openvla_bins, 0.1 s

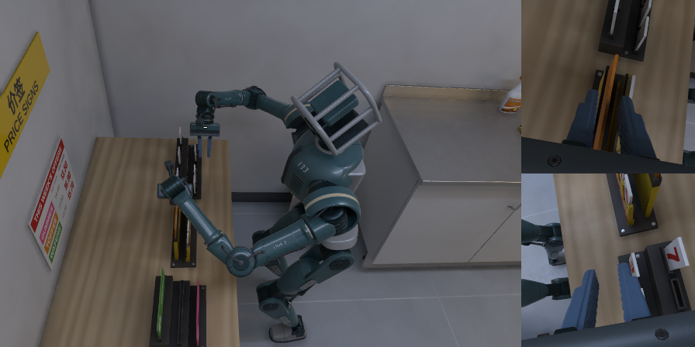R -216 -75 1582, -5 97 23, -99 -2 -15, 22. L -294 73 1444, -14 15 98, 99 1 14, 22. Base. Camera 1314, 11 -68 -72

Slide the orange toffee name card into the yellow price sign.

128 128 128 128 128 128 51 138 125 115 128 128 128 51 128 128 128
